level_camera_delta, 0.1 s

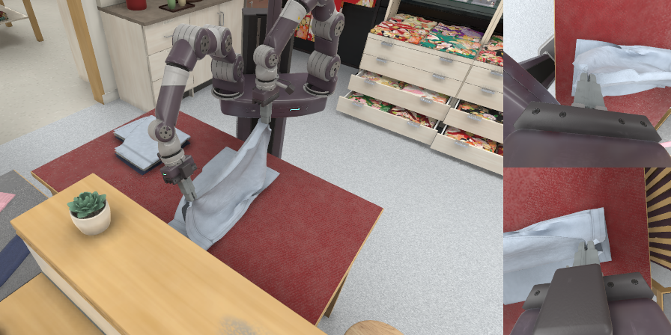R -150 758 736, 34 91 -25, -60 1 -80, 4. L 85 645 1021, 7 100 -5, -61 0 -79, 3. Base. Camera 907, 3 65 76, 100 -5 0

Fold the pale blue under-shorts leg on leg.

R503500498500500500502 L503500498500500500502 B499500499
